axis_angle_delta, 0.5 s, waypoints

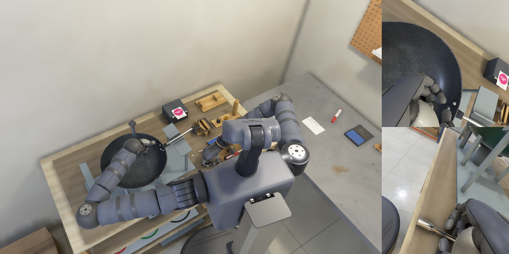R 383 -36 12, -17 0 -98, 3 100 0, 8, tips 18 31 106, 18 63 108, 7 43 74, -10 40 66, -21 39 60. L 454 248 257, 23 -81 -54, -53 -57 63, 4, tips 18 -33 106, 18 -61 107, 7 -43 74, -10 -40 66, -21 -39 60. Base. Camera -417 386 1478, 58 -22 -78, -33 -94 2

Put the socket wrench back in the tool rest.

right position: 1.6 0.2 -0.3; thumb: 0.0 0.0 0.0; index: 0.0 0.0 0.0; middle: 0.0 0.0 0.0; ring: 0.0 0.0 0.0; little: -0.1 0.0 0.0
left position: 0.0 0.0 0.0; gripper: 0.4; thumb: 0.0 0.0 0.0; index: 0.0 0.0 0.0; middle: 0.0 0.0 -0.1; ring: 0.0 0.0 -0.1; little: 0.0 0.0 0.0
base: 0.0 0.0 0.0
